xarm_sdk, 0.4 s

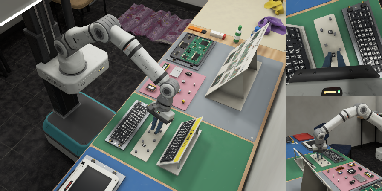R 716 -104 35, -4 -37 -93, -99 11 0, 17. Camera 1119 -731 1085, -40 54 -74, 80 60 -1
arm.set_servo_cartesian([716.2, -103.6, 34.6, 179.7, -21.7, -96.1])
arm.set_gripper_position(131)

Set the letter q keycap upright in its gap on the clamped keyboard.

arm.set_servo_cartesian([718.8, -102.6, 34.2, 180.0, -21.7, -96.7])
